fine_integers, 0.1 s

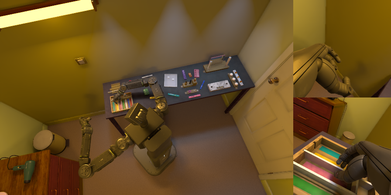R 523 -7 32, -28 24 -93, 49 87 8, 13, tips 13 26 104, 20 52 105, 5 52 106, -8 34 54, -18 33 49. L 501 303 222, 49 -59 -64, -77 -64 0, 24, tips 13 -14 91, 13 -65 92, 5 -36 62, -8 -34 55, -18 -33 50. Base. Camera -323 172 1586, 39 -25 -89, -66 -74 -8
52273,-715,3170,-6969,-27060,-2354,1320,1255,2636,10444,1971,5208,10534,514,5224,10562,-824,3408,5438,-1805,3252,4850,50107,30311,22220,23176,-10815,10826,2378,1298,-1409,9110,1327,-6460,9164,544,-3635,6191,-847,-3353,5549,-1811,-3278,4975,0,0,0

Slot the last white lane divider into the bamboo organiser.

52390,-781,4875,-7087,-27033,-2366,1332,1262,2604,10442,1974,5200,10535,484,5162,10562,-829,3404,5467,-1785,3257,4930,50109,30304,22221,23175,-10814,10826,2413,1294,-1417,9108,1334,-6517,9158,545,-3636,6201,-852,-3351,5558,-1792,-3280,4981,-1,-16,-1
